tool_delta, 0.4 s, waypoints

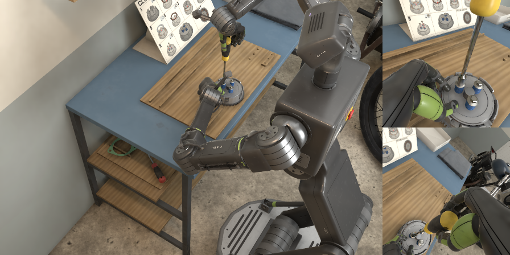R 144 1159 1329, 0 100 1, 43 -1 90, 28, tips 13 25 124, 22 68 126, 4 67 125, -12 61 122, -28 63 109. L 129 1377 1306, 52 76 40, 61 1 -80, 10, tips 19 -28 124, 17 -63 125, 7 -44 73, -10 -41 65, -21 -39 59. Base. Camera 1434, 1 78 63, 100 -1 0

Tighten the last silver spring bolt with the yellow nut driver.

R499501500501500399521t501489500i499511499m500511500r500517500l500517500 L492502506499498499503t497501500i499496501m500500500r500500499l500500500 B500500500
